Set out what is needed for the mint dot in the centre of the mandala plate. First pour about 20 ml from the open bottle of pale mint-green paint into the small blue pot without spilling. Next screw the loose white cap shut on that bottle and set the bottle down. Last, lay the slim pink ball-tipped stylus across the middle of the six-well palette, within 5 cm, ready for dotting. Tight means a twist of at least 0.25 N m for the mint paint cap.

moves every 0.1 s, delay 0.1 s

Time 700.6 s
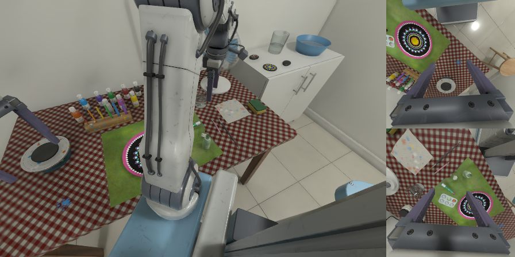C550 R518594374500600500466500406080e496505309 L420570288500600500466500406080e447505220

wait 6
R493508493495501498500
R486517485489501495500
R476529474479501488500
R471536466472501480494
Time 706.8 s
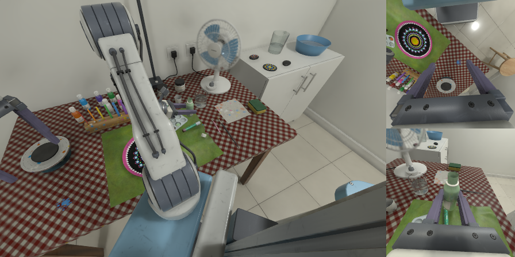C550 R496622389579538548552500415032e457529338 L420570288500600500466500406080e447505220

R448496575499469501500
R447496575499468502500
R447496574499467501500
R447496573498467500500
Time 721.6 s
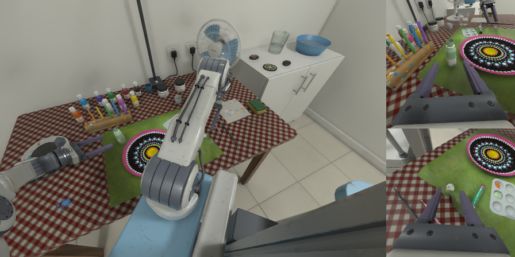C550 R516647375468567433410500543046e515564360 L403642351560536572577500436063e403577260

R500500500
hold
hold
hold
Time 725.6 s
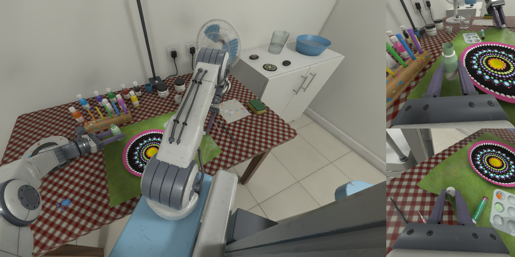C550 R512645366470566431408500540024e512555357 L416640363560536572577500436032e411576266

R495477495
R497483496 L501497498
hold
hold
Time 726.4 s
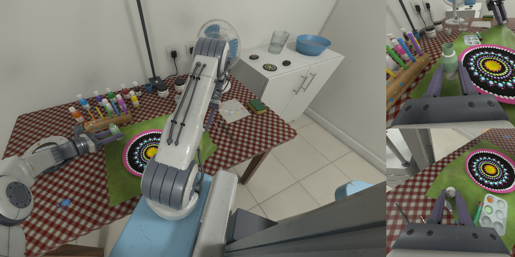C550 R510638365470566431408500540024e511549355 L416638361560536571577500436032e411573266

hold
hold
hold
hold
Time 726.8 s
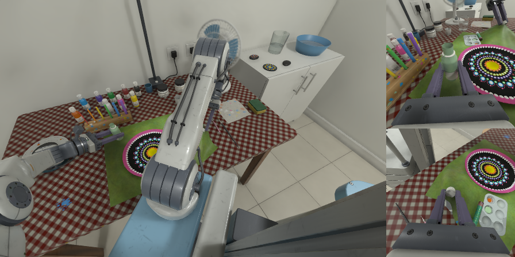C550 R510638365470566431408500540024e511549355 L416638361560536571577500436032e411573266

R500500500499493501500
R500500500497484501500
R500501499495473501500
R500501499494465501500
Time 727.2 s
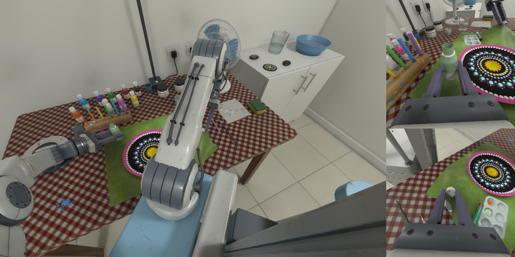C550 R510639365483563424403500523024e508551357 L416638361560536571577500436032e411573266

R500501499493459500500
R500500500492457500500
R500501500492456499500
R500501500492456498500
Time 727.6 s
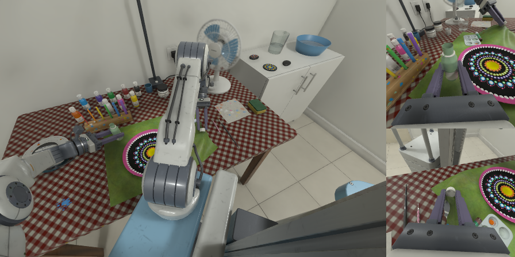C550 R510639364520557420403500476024e495554361 L416638362560536571577500436032e411573266

R500501500493456497500
R500500500493456496500
R500500500494456496500
R500500500494456495500
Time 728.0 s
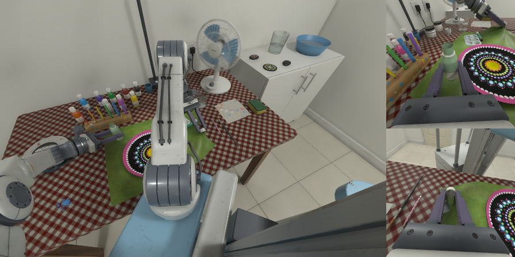C550 R510639364553550432421500438024e481552360 L416638361560536571577500436032e411573266

R500500501495460495500
R500501501496464495500 L500500500
R500501501497471496500
R499501500498478497500
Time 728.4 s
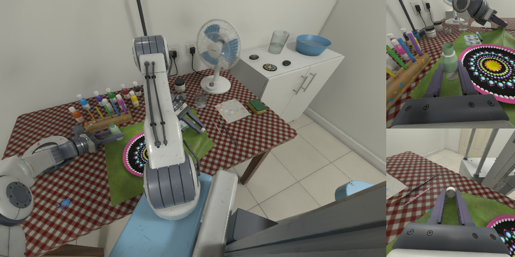C550 R510639364579544458453500412024e469548356 L416638362560536571577500436032e411573266

hold
R500500500500494499500
R500500500500498500500
hold
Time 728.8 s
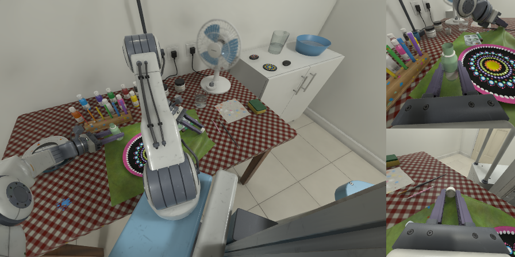C550 R510640364584542467463500407024e466547355 L416638362560536571577500436032e411573266

hold
hold
hold
hold
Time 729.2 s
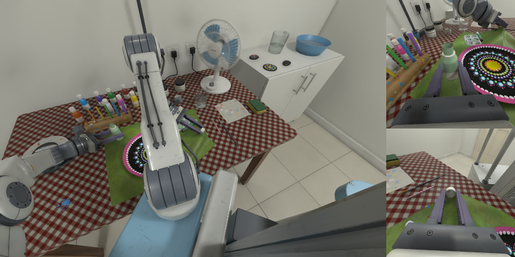C550 R510640364584542467463500407024e466547355 L416638361560536571577500436032e411573266

hold
hold
hold
hold
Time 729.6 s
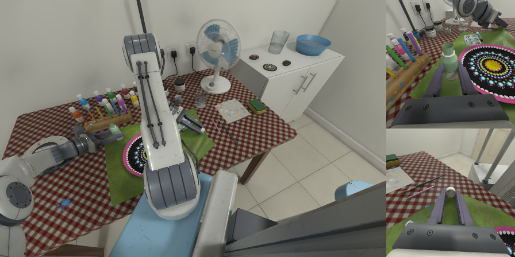C550 R510640364584542467463500407024e466547355 L416638362560536571577500436032e411573266

hold
hold
hold
hold
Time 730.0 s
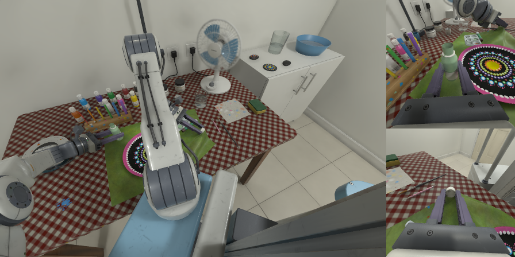C550 R510640364584542467463500407024e466547355 L416638362560536571577500436032e411573266

R500499500502499507500
R499499501505498515500
R498499501508496526500
R497499501511495534500
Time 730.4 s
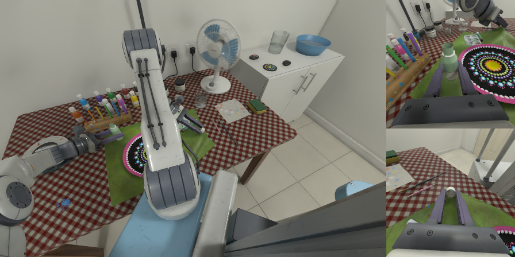C550 R510640365576558471466499406024e469540351 L416638362560536571577500436032e411573266

R496499501512494540500
R495498501513495543500
R495498501513495544500
R494498502513495543500
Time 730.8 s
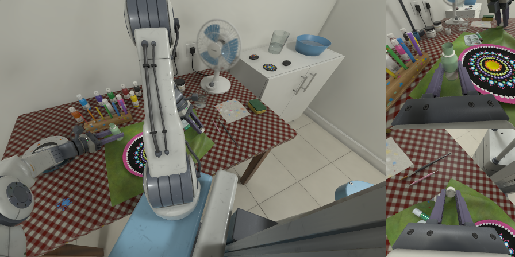C550 R509640365548586483471496404024e482522338 L416638362560536571577500436032e411573266

R495497503513494539500
R496497503512495534500
R498497503510496526500
R499498503507497520500
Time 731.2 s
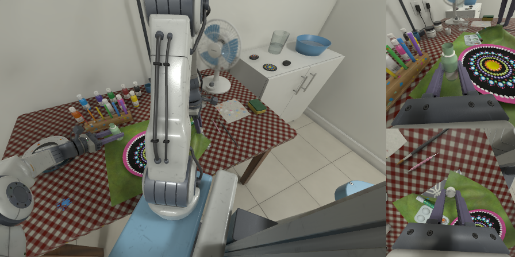C550 R507639365511599496477498403024e494514328 L416638362560536571577500436032e411573266

R499499502505498512500
hold
R500500500
hold
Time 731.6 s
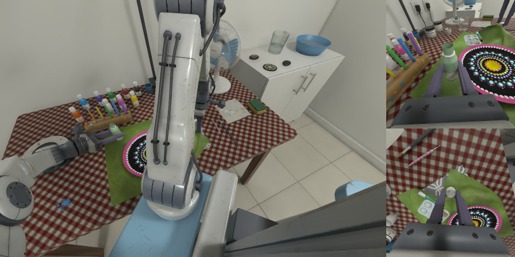C550 R507639366500600500479500402024e498514326 L416638362560536571577500436032e411573266

hold
hold
hold
hold
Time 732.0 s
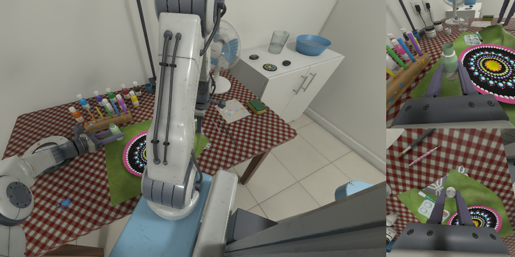C550 R507639366500600500479500402024e498514326 L416638362560536571577500436032e411573266

hold
hold
hold
hold
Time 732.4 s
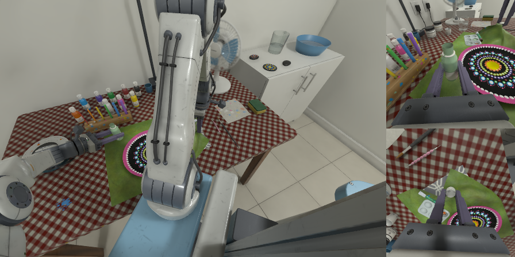C550 R507639366500600500479500402024e498514326 L416638362560536571577500436032e411573266

hold
hold
hold
hold
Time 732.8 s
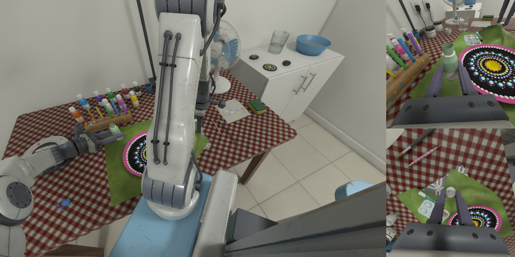C550 R507639366500600500479500402024e498514326 L416638362560536571577500436032e411573266

hold
hold
hold
hold
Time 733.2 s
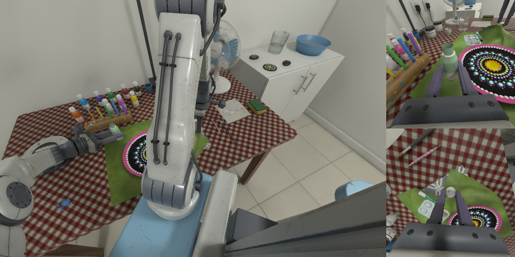C550 R507639366500600500479500402024e498514326 L416638362560536571577500436032e411573266

hold
hold
hold
hold
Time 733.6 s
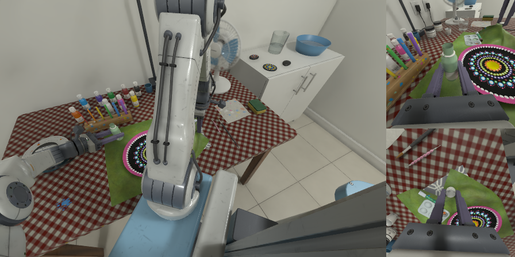C550 R507639366500600500479500402024e498514326 L416638362560536571577500436032e411573266

hold
R509503501500493500500
R518507503500486500500
R526510504500478500500
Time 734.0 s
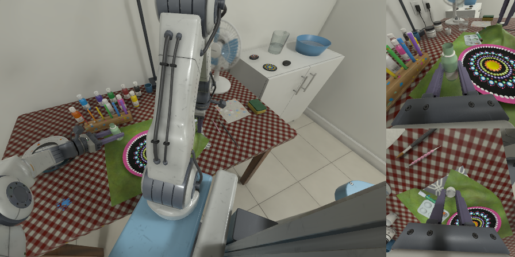C550 R509640366500600500485500401024e499514327 L416638362560536571577500436032e411573266

R529512504500473500500
R531514504500470500500
R531516503500470499500
R530518501500473499500
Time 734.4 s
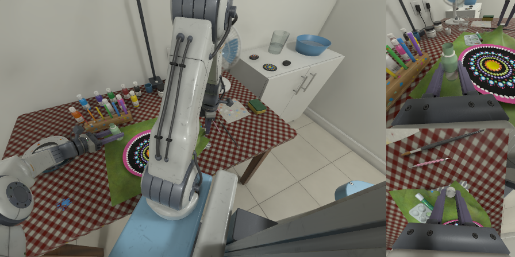C550 R518644367500600500515500401024e505518331 L416638362560536571577500436032e411573266

R528519499500478499500
R525519498500486500500
R520518497
R513513498
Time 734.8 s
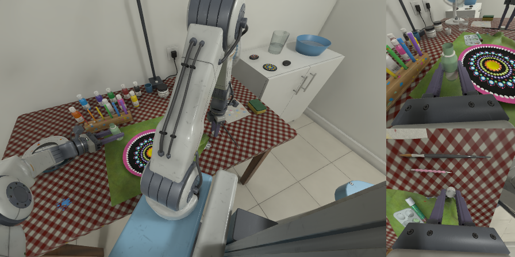C550 R527650367500600500534500406024e511522334 L416638362560536571577500436032e411573266

hold
hold
hold
hold
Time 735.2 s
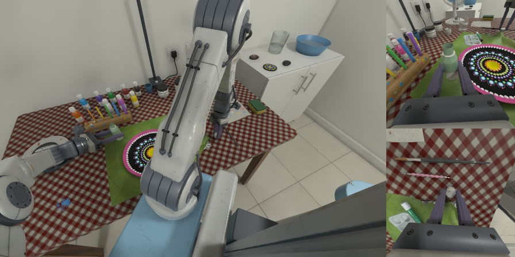C550 R528652367500600500534500406024e513524335 L416638362560536571577500436032e411573266

hold
hold
hold
hold
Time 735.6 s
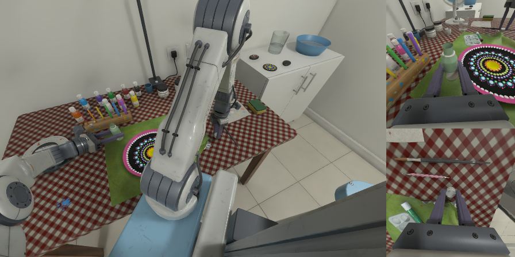C550 R528652367500600500534500406024e513524335 L416638362560536571577500436032e411573266

hold
hold
hold
hold
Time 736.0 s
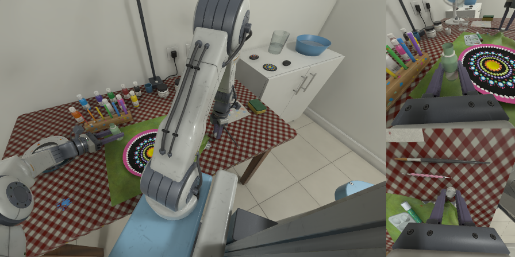C550 R528652367500600500534500406024e513524335 L416638362560536571577500436032e411573266

R499485500
R497468500500499500500
R491447499501496500500
R482435498501491499500
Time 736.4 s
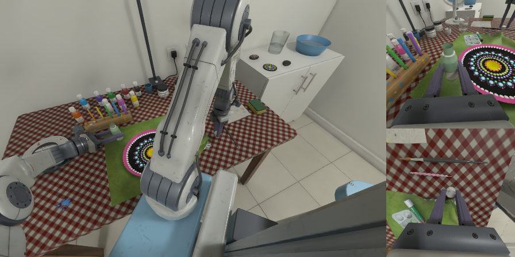C550 R527644367500600500535500406024e510519330 L416638361560536571577500436032e411573266

R464435497501483499500
R447443495502475498500
R431459493502467498500
R422472493503462498500
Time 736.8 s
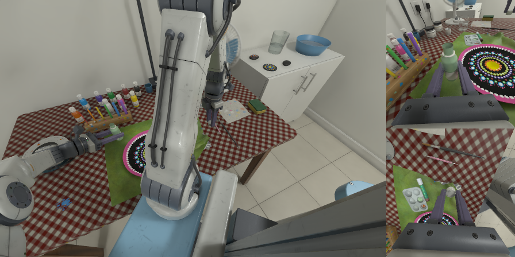C550 R513625365502600503556501417024e497508316 L416638362560536571577500436032e411573266

R417482493504458499500
R415486493504456499500
R414487492505454499500
R413488492505452499500
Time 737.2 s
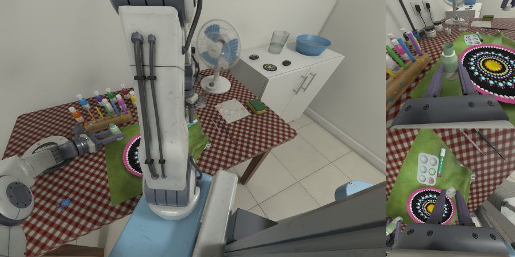C550 R487620363502600508587502451024e487504306 L416638362560536571577500436032e411573266

R412488493505452499500
R411488493505452500500
R411488493506454500500
R411488492506456501500
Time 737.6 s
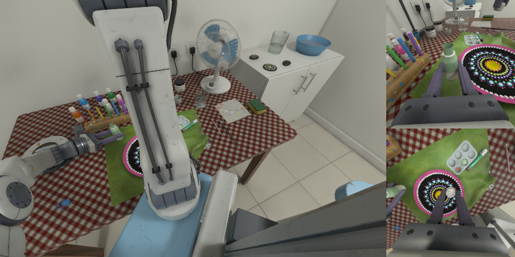C550 R456615360498599515600501507024e481503301 L416638362560536571577500436032e411573266

R411489493505459501500
R412491492504463501500
R416497493504469501500
R424503493503476501500
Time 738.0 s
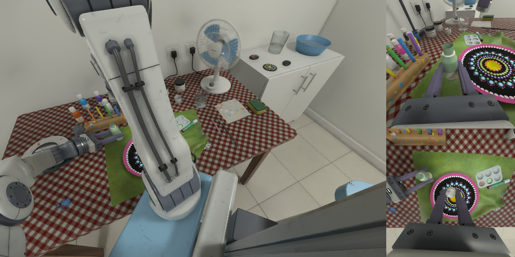C550 R429613358491598517589500545024e473504302 L416638362560536572577500436032e411573266

R438511494502485501500
R453515496
R471513498
hold
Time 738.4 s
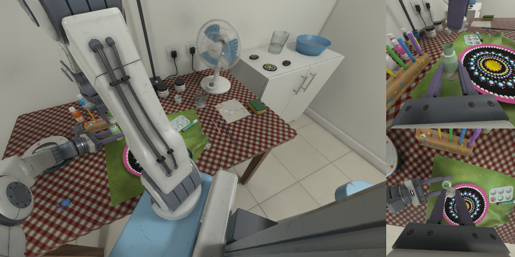C550 R416616357489598518585500553024e464508306 L416638362560536571577500436032e411573266

hold
hold
hold
R500500500
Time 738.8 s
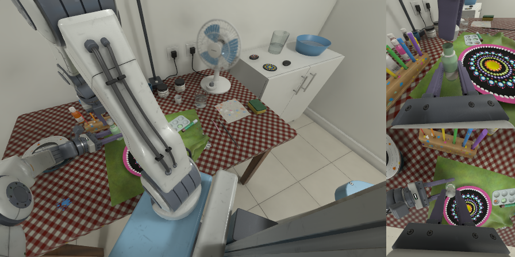C550 R414617357489598518584500554024e463508307 L416638362560536571577500436032e411573266

R499501500498500499500
R498503500494500496500
R498505500493500496500
R499506500
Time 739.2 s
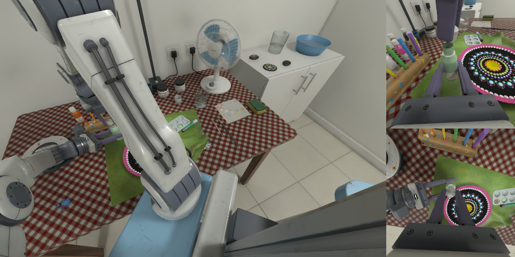C550 R414618357491599513584500554024e461509309 L416638362560536571577500436032e411573266

R500508500497500498500
R500509500
R500509501
R499508501
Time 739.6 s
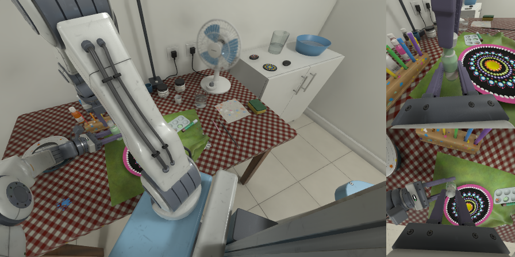C550 R414620357493599511584500554024e459511311 L416638362560536571577500436032e411573266

R499506502
R498505503
R498504503
R497504503499500500500
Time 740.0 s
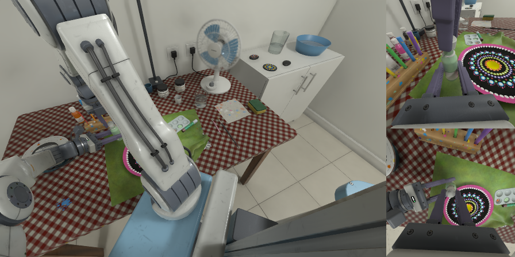C550 R413622358493599511584500554024e458512312 L416638362560536572577500436032e411573266

R498502502496500498500
R498502502492500495500
R499502502489500493500
R499503501487500492500
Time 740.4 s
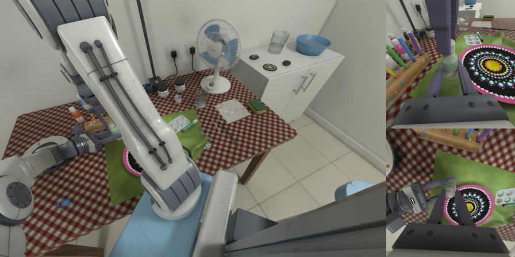C550 R413623358497600503584500554024e456514315 L416639362560536572577499436033e411574266

R500503500489500493500
R500503499493500495500
R501503499
hold
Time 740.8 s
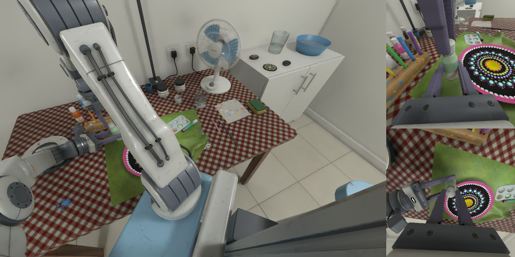C550 R413623358504600494584500554024e453517319 L416639361560537571577499436033e411574266

hold
hold
R500502500499513500500 L500497500501499500500
R499502500499527500500 L500497500501497500500
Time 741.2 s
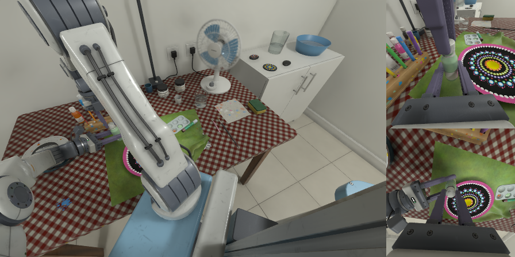C550 R413623358504600493587500549024e453517319 L416639361560537572577499436033e411574266

R499502500500545500500 L499497501501495500500
R499502500500557500500 L499497501502493500500
R499502500500565500500 L499496501502493501500
R499502500500569500500 L499496501501492501500
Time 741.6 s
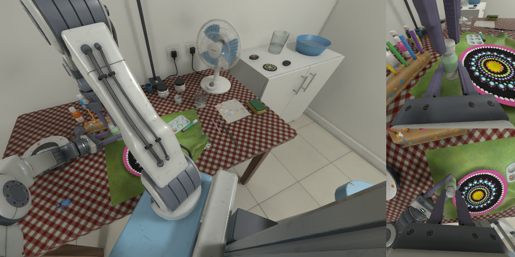C550 R413623358500600493600500491024e454517319 L416639362554536576581499442033e412570266

R499502500500571501500 L499497501501492500500
R499502500500571501500 L500497501501492500500
R499502501500571501500 L499497501501492500500
R499502501499571501500 L499496501501492500500
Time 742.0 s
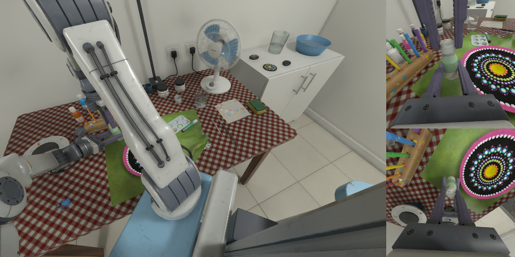C550 R413623358495600495573500431024e456515318 L415639362548537580586499449033e413566266

R499502501499571501500 L499497501501492500500
R500502501500572501500 L499497501501491500500
R500502501500571500500 L499497501501491500500
R500502500500571500500 L499497500501491500500
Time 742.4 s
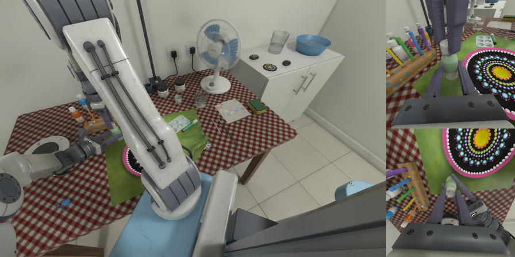C550 R413623358492600500504501400024e457514316 L415639362540537584590499457033e415562266

R500503501499571501500 L499497500501492500500
R500502500500571501500 L499497500501492500500
R500503501500571501500 L499497501501492501500
R500503500500571501500 L499497501501492501500
